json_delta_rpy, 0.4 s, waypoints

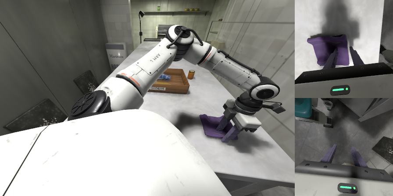R 320 -275 129, 0 0 -100, 100 0 0, 61. L 518 221 17, 0 0 -100, -44 -90 0, 48. Base. Head 72 38. Camera 97 82 443, 24 75 -62, 95 -31 0

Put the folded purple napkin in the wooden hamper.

{"right": {"position": {"x": 0.0, "y": 0.1, "z": 0.2}, "rotation": {"roll": -0.1, "pitch": 0.0, "yaw": 0.0}}, "left": {"position": {"x": 0.5, "y": 0.0, "z": -1.8}, "rotation": {"roll": -0.1, "pitch": -0.2, "yaw": 0.0}}}
